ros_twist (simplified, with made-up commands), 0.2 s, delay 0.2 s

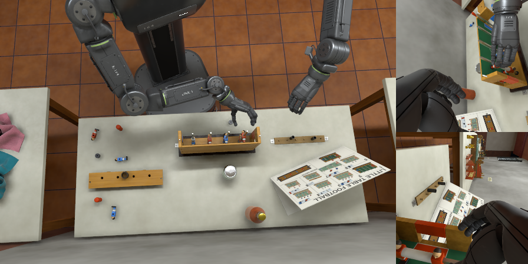R 467 156 824, 76 -14 -64, 28 95 12, 50, tips 12 8 105, 17 71 106, 3 70 105, -11 71 102, -23 73 92. L 502 320 989, 33 9 -94, -26 97 0, 50, tips 12 -8 104, 17 -71 105, 4 -71 105, -10 -71 102, -23 -73 92. Base. Camera 658 -115 1946, -20 8 -98, 39 92 0

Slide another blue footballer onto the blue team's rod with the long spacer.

right_twist: {linear: {x: -0.132, y: -0.162, z: 0.037}, angular: {x: -0.23, y: 0.48, z: 0.31}}
right_gripper: {position: 0.044}
right_thumb: {thumb_x: 0.000, thumb_y: 0.000, thumb_z: 0.000}
right_index: {index_x: 0.000, index_y: 0.014, index_z: -0.005}
right_middle: {middle_x: 0.000, middle_y: 0.000, middle_z: 0.000}
right_ring: {ring_x: 0.000, ring_y: 0.000, ring_z: 0.000}
right_little: {little_x: 0.000, little_y: 0.000, little_z: 0.000}
left_twist: {linear: {x: 0.000, y: 0.002, z: 0.000}, angular: {x: 0.00, y: 0.00, z: 0.00}}
left_gripper: {position: 0.051}
left_thumb: {thumb_x: 0.000, thumb_y: 0.000, thumb_z: 0.000}
left_index: {index_x: 0.000, index_y: 0.000, index_z: 0.000}
left_middle: {middle_x: 0.000, middle_y: 0.000, middle_z: 0.000}
left_ring: {ring_x: 0.000, ring_y: 0.000, ring_z: 0.000}
left_little: {little_x: 0.000, little_y: 0.000, little_z: 0.000}
cmd_vel: {linear: {x: 0.000, y: 0.000}, angular: {z: 0.00}}
